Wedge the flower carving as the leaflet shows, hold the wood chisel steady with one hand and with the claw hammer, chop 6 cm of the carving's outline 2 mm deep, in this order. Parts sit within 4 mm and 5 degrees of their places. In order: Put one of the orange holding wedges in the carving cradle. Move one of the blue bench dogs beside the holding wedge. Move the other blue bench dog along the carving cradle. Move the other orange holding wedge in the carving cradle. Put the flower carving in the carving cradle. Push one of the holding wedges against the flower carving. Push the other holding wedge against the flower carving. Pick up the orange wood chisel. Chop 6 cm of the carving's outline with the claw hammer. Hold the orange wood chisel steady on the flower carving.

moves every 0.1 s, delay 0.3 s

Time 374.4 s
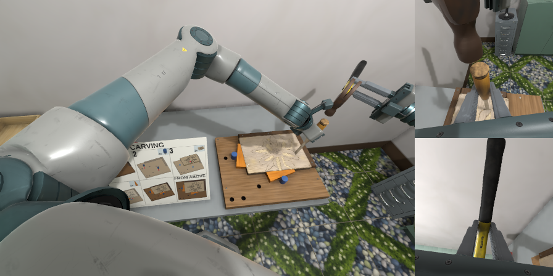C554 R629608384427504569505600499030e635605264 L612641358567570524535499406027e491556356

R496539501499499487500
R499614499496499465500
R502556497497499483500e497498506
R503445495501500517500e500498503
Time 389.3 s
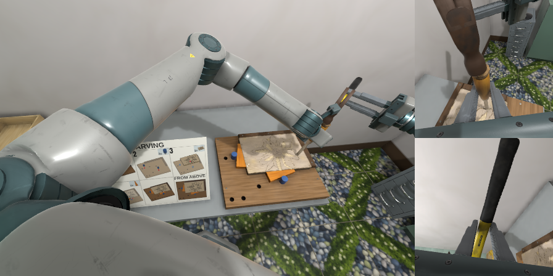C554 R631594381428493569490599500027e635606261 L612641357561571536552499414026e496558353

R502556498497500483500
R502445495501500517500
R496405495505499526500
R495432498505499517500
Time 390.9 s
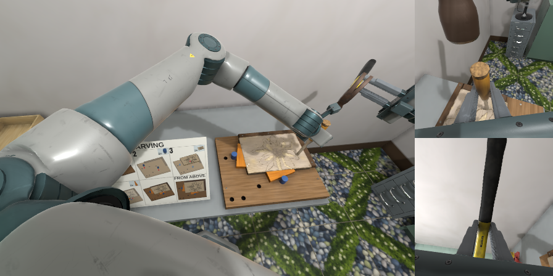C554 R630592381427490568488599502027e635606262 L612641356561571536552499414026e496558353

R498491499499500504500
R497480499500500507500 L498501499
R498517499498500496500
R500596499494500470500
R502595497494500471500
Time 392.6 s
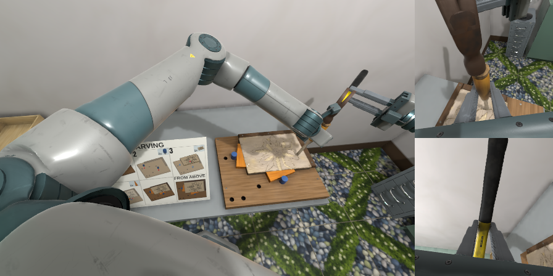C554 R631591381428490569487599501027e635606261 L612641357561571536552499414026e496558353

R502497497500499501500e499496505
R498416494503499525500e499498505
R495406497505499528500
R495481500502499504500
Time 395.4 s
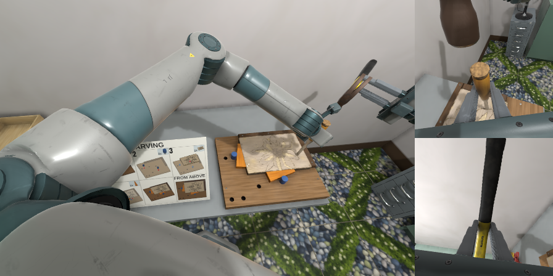C554 R631592380428490568488599502027e635607260 L612640356561571535551499414026e496557353

R498497498
hold
hold
R498493498500500503500 L498503499
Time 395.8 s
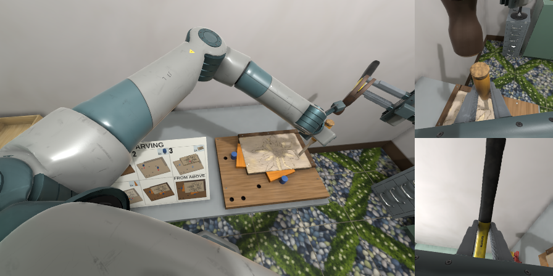C554 R632592378428490568488599502027e636607259 L614638354562572532547498412026e496555353

R497488498500500504500 L498507498500500499500
R497485499500500505500 L499510498
R496483499500500505500 L499509499e503509498
R496483499500500505500 L498506499
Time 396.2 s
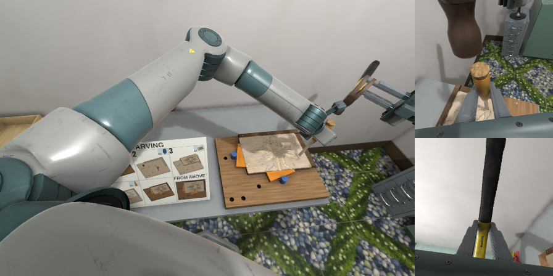C554 R632591378428489568487599502027e636607259 L614639354562572532547498412026e496556353

R496497499500500501500
R500566500496500480500
R503621500493500463500
R503557498496500483500
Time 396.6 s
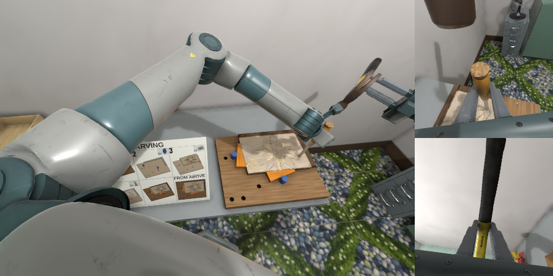C554 R632587378428486568483599502027e636607259 L614641354563571532547498412026e496558353

R500446495501500518500e498499503
R495405494506499526500
R495433498506499516500
R497539501499499485500
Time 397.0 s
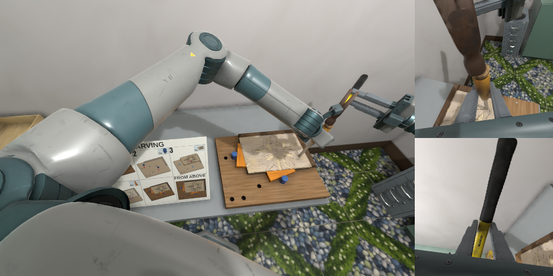C554 R633604378428501569499600498027e636607259 L614641354563571532547498412026e497558353

R502614501495499464500
R503555499497500483500
R501445495501500518500
R494406494505499526500e499501501
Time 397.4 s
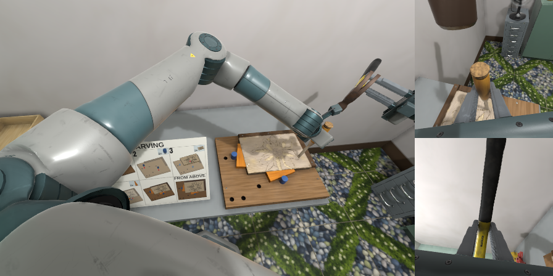C554 R632596379427495569495600502027e636607260 L614641354563571532547498412026e497558353

R493433497505499516500
R496539500498499486500
R502615501494499464500
R503556499497500483500
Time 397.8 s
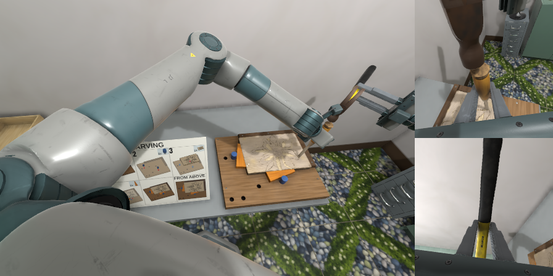C554 R632588378428488569485599502027e636607259 L614641354563571532547498412026e496558353

R501445495502500518500
R495403494506500528500e497502501
R494432497505499518500e495500505
R496539500498499487500
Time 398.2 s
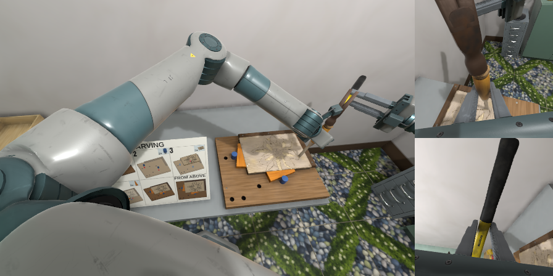C554 R633605379428502569501600498027e636606259 L614641354563571532547498412026e497558353

R501615501495500464500
R502556499497500483500
R501445495502500518500
R495404494505499528500
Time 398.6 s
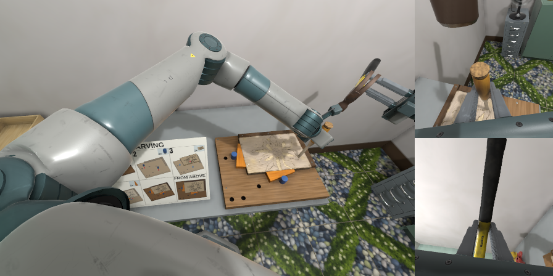C554 R632603379427501569502600501027e636607260 L614641354563571532547498412026e497558353

R494432498505499518500
R497539501498499486500
R502615501494499464500e496497509
R502556498497500483500e498499505
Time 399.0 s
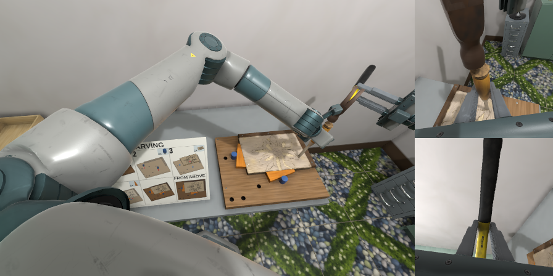C554 R632588378428488569485599502027e636607259 L614641354563571532547498412026e496558353

R500447495501500518500e498501503
R495417494505499523500
R496442497504499514500
R496484499501499503500
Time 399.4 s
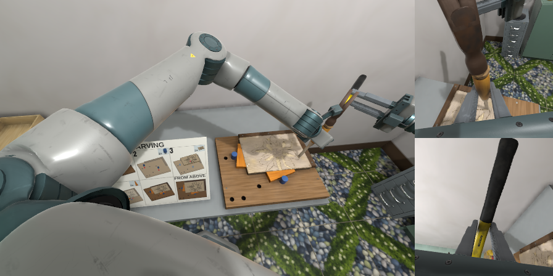C554 R633605379428501569499600498027e635607259 L614641354563571532547498412026e497558353

hold
hold
hold
R498497499499500502500
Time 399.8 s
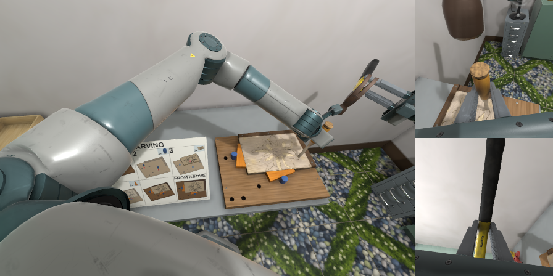C554 R632591378428490568489599502027e636607260 L614641354563571532547498412026e497558353

hold
R497491499499500505500
R495479499500500508500
R495515500498500496500 L498501499
R499594501495500471500
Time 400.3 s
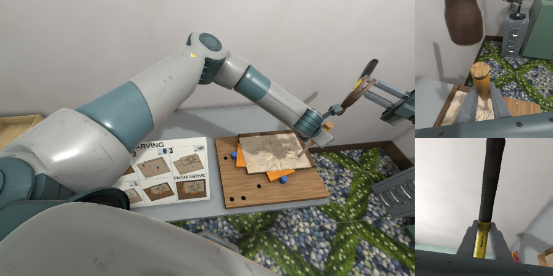C554 R632591378428490568488599502027e636607260 L614641354563571532547498412026e496558353

R502594498
R501496496499500500500
R496418494502499523500
R494407497505499526500
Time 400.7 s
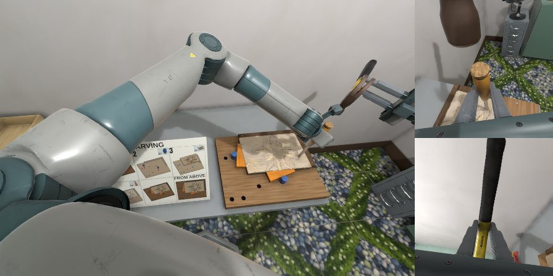C554 R632603379427501569502600501027e636607260 L614641354563571532547498412026e497558353

R496482500502499505500e496498509
R500593501496500473500e494500510
R503597500e496500507
R501497497499500499500
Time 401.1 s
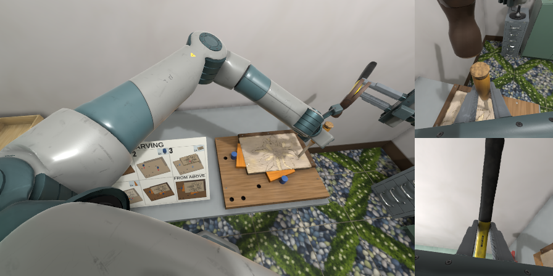C554 R631588378428489569486599501027e636607259 L614641354563571532547498412026e497558353

R497415494503499524500
R494405496506499527500
R495481499502499506500
R499592501496500473500
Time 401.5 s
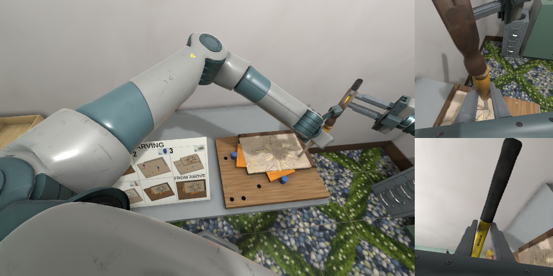C554 R632605379428502569500600498027e636607259 L614641354563571532547498412026e497558353

R502598499495500470500 L498501500
R502497496500500499500e501497503
R497415494503499524500e500498503
R494406496506499527500
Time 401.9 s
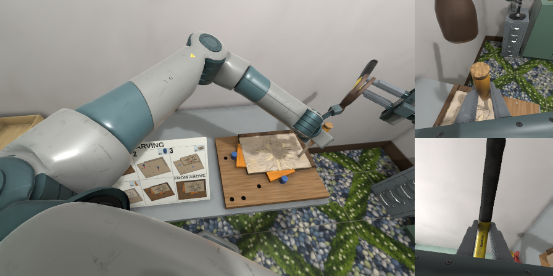C554 R632607379428505569505600499030e636607260 L614641354563571532547498412026e497558353

R495481499502499505500
R499593501496500473500
R502598499496500470500
R502498496500500499500
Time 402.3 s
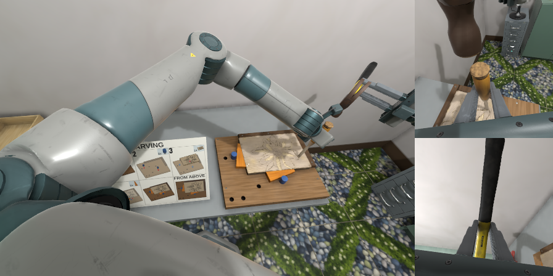C554 R631588378428489569485599501027e636607260 L614641354563571532547498412026e496558353

R498415494504499524500e500497503
R494405496506499527500e497499505
R495481499502499506500e496499508
R499592501496500473500e495500507
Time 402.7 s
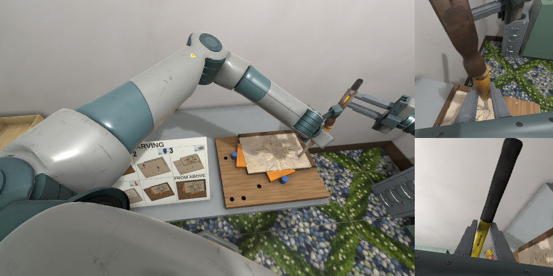C554 R632604379428502569500600498027e636607259 L614641354563571532547498412026e497558353

R502598499
R502497497500500499500
R498422494503499522500
R496424496
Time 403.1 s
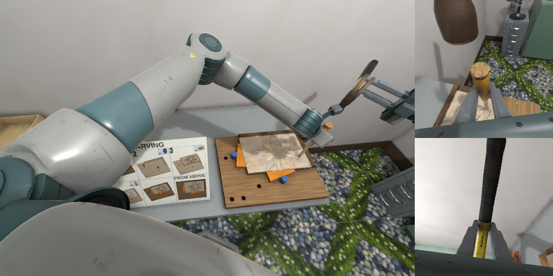C554 R632603379428501569501600500027e636607260 L614641354563571532547498412026e497558353

R496462499
R496495500501499503500
hold
hold
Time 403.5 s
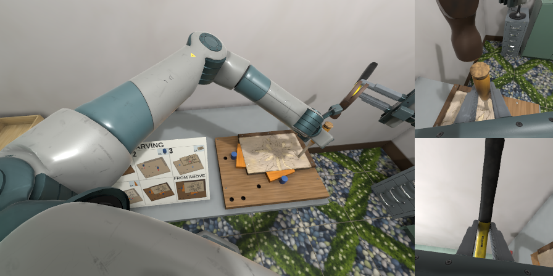C554 R632591378428491569489599501026e636607259 L614641354563571532547498412026e496558353

R498497499499500502500
hold
hold
R498485498500500506500
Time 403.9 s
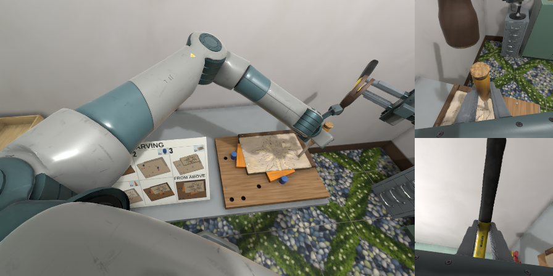C554 R631592378427490568489599502027e635607260 L614641354563571532547498412026e496558353

R498487497500500505500
R500552498496501485500
R504611498493500466500
R503553497496500484500e499498503
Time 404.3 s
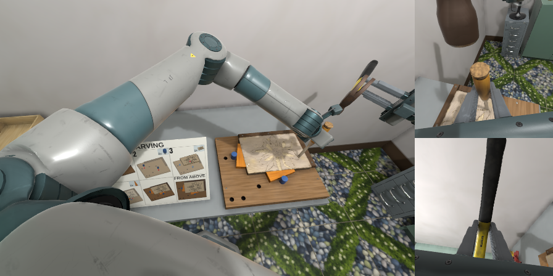C554 R631590378428489568486599502027e635607260 L614641354563571532547498412026e496558353

R500444494502500517500
R493405494506499525500
R493432498506499516500 L498501500
R497539501498499486500
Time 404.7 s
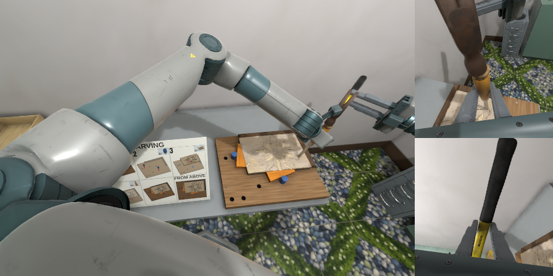C554 R633605378428500569498600498027e635608259 L614641354563571532547498412026e497558353

R503615501494499465500
R503556498497500483500
R500445494502500518500e499500502
R493404494507499527500e497503502
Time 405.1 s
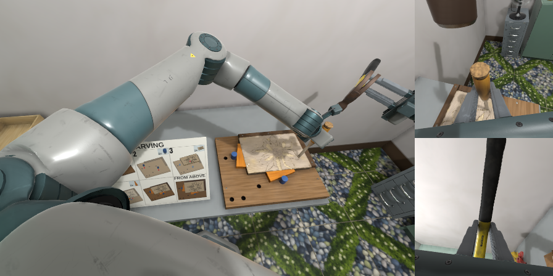C554 R632596378427495569494600501027e636607260 L614641354563571532547498412026e497558353

R493432497506499518500e496500506
R497539501498499487500e498496508
R503615501493500465500e499496507
R504556499496500483500e501495504
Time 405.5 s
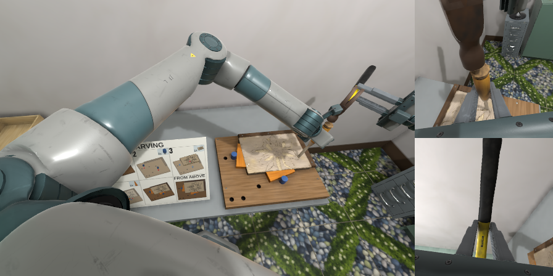C554 R632590378428489569486599502027e635608259 L614641354563571532547498412026e496558353

R500445495502500517500e500498502
R494404493506499526500e499500501
R493433497506499515500
R497539500499499485500
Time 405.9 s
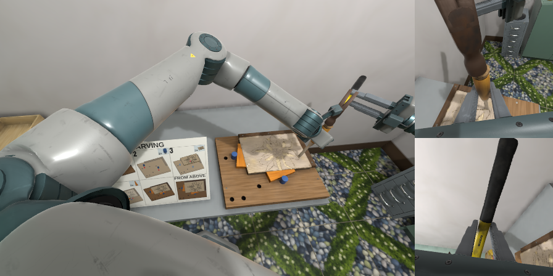C554 R633609379428504569502600497030e635608259 L614641354563571532547498412026e497558353

R503615501494500464500
R504555499497500483500
R500445495502500518500
R493404494507499527500e497502502
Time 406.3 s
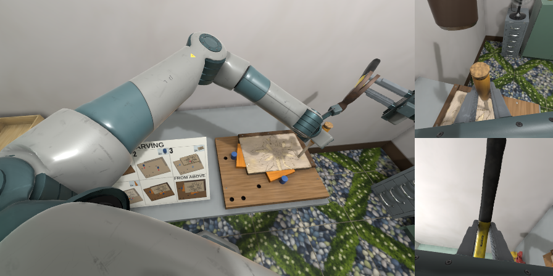C554 R632596378427495569495600502027e636607260 L614642354563571532547498412026e497558353

R492432497506499517500e496501506
R497539500498499487500e497497508
R503615501493500464500e499497507
R504556499496500483500
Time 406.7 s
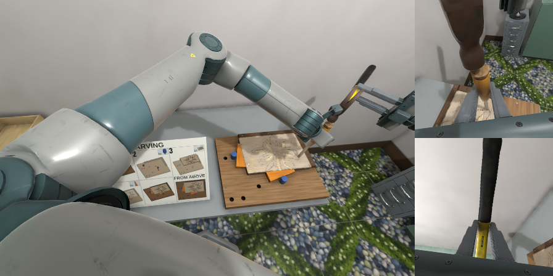C554 R632590378428489569487599502027e635608259 L614642354563571532547498412026e496558353

R501447495501500517500
R495418494505499522500
R495442497505499513500
R496483499 L497501499
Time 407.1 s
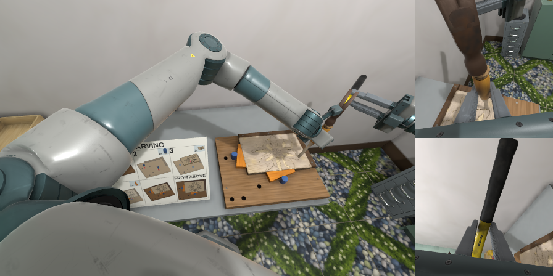C554 R633608379428504569503600498030e635608260 L614642354563571532547498412026e497558353

hold
R499500500500500500500
hold
R498498499499500502500
